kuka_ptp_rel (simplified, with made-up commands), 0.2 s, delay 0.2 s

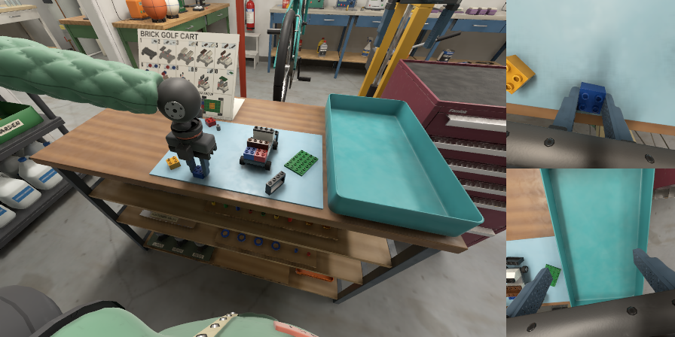R joints 120 52 -96 100 -69 103 -131, 735 -304 297, 0 0 -100, 0 -100 0, 110. L joints 123 55 -121 141 98 -74 69, 492 203 26, 0 0 -100, -19 -98 0, 31. Torso joints 506. Camera 140 9 417, 69 8 -72, 11 -99 0

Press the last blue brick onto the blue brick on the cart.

L: PTP_REL {A1 1.68, A2 -3.10, A3 2.68, A4 -1.91, A5 4.51, A6 -0.68, A7 0.48}
L: GRIP(0.3)
